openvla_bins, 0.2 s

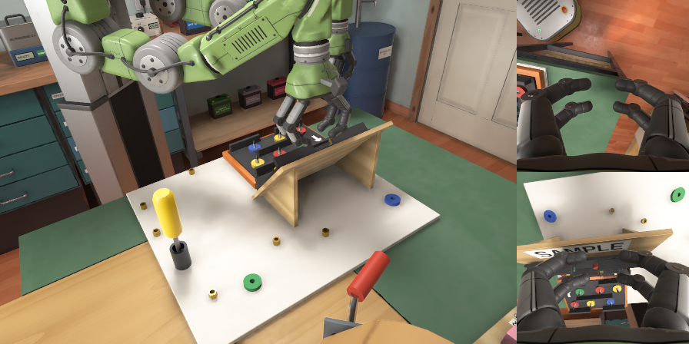R 107 -62 676, 11 85 51, -89 31 -32, 40, tips 18 -28 131, 18 28 130, -18 28 130, -18 -28 131. L 229 -269 1068, 7 81 58, 75 -43 50, 30, tips 18 23 131, 18 -23 131, -18 -22 130, -18 23 131. Base. Camera 529, -7 -81 -59

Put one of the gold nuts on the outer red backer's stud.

141 143 99 132 114 121 81 128 128 128 128 128 128 128 128 128 128 128 128 128 128 128 128 128 128 60 128 128 128 128 128 128 128 128 128 128 128 128 128 128 128
